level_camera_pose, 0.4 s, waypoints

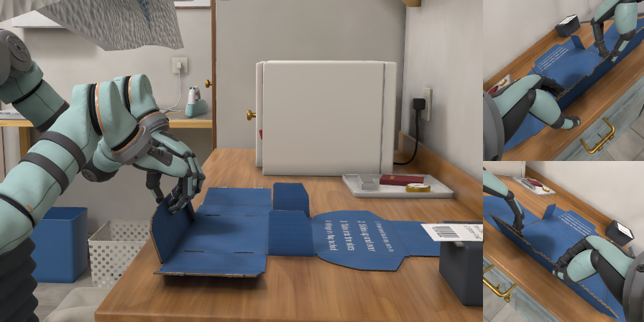R -111 238 960, -1 94 34, 100 -1 5, 0, tips 14 27 103, 17 37 102, 3 38 103. L -122 243 1086, -6 97 -25, -98 0 21, 49, tips 13 -9 104, 18 -71 105, 3 -70 105. Base. Camera 298, 0 17 99, 100 0 0
R472559490499594534600499505000t500500500i500500500m500500500 L469561521494597475402500521049t500500500i500500500m500500500 B500500500

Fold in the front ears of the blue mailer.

R472560490498594534600500505000t503532482i499486492m502490494 L468561521494597475402500522046t500495500i501497501
